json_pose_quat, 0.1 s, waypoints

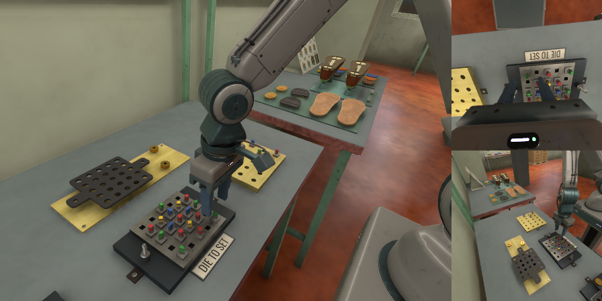R 427 63 80, 0 0 -100, -9 100 0, 46. Base. Camera 208 360 448, 48 -69 -55, -78 -62 9
{"arm": {"position": [0.427, 0.063, 0.080], "rotation": [0.001, -0.046, 0.999, 0.000], "gripper": 0.046}, "base": [0.000, 0.000, 0.000]}

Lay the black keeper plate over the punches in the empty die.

{"arm": {"position": [0.449, 0.063, 0.088], "rotation": [0.001, 0.020, 1.000, 0.000]}, "base": [0.000, 0.000, 0.001]}
